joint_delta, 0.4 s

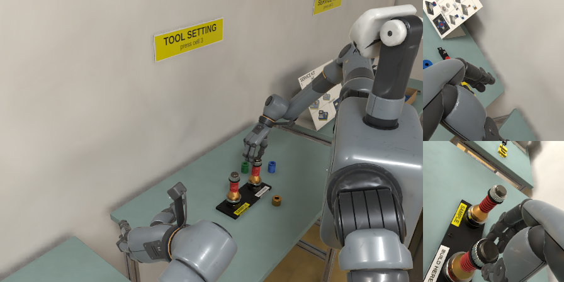R joints 8 105 -62 90 -8 43 59, 385 -492 1000, 0 -1 -100, 55 83 0, 26, tips 13 25 123, 26 71 125, 6 64 123, -13 42 57. L joints -17 49 36 128 -92 67 -103, 446 258 1308, 32 -90 -30, -80 -43 43, 96, tips 17 13 122, 29 -106 123, 6 -107 125, -18 -107 121. Torso joints 833. Base. Camera 166 764 1807, 26 -83 -50, -95 -31 1

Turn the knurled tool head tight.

R535462502438407594482506t500496500i500503500m500503500r500499500 L500500499500499500500500 B500500500
